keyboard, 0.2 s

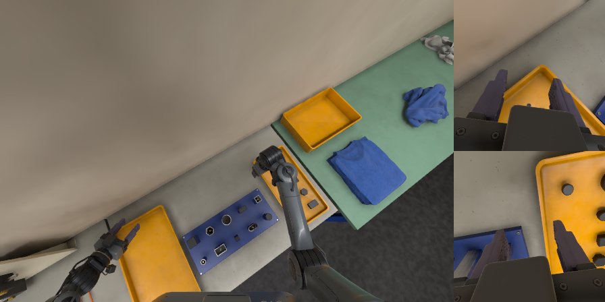R 163 833 218, -1 100 0, 86 1 52, 64. L -405 800 -22, 25 62 75, 95 0 -31, 59. Base. Head 0 69. Camera 971, 0 93 36, 100 0 0

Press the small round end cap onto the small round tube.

R> d28 f18 w28
